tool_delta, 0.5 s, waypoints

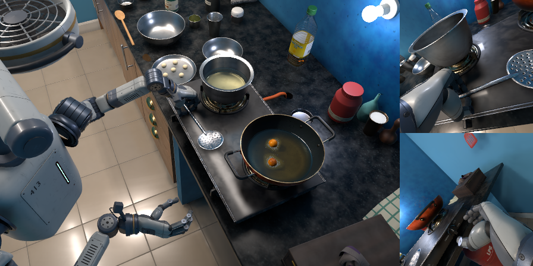R -44 973 442, 69 15 70, 71 1 -70, 45, tips 15 17 125, 21 77 125, 4 77 125, -13 77 121, -28 79 109. L -28 983 834, 10 98 -14, -80 -1 -59, 7, tips 17 -28 106, 18 -57 108, 6 -43 74, -10 -40 66, -21 -39 60. Camera 1049, 1 80 60, 100 -1 0

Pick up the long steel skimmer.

R500500500500500500499t500500500i500500500m500501500r500500500l500500500 L500501495500500500493t501485494i503514492m500500497r500500497l500500497
